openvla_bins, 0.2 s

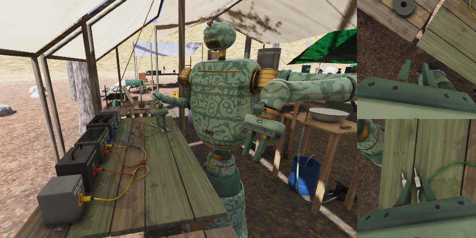R -113 45 1246, 21 98 -7, -88 15 -45, 30. L 232 113 560, -33 94 6, -52 -24 82, 31. Base. Camera 447, -1 -96 -29

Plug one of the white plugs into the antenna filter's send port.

129 142 132 128 127 128 70 128 128 128 128 128 128 71 128 128 128
